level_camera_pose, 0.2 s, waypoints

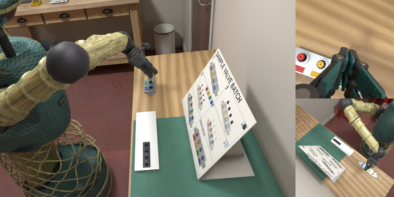R -49 692 1041, 53 85 6, 10 0 -99, 2. Base. Camera 766, -6 64 77, 99 10 0
R488673510553585506510500401002 B500500500

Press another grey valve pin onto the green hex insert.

R488674510553585506510500401000
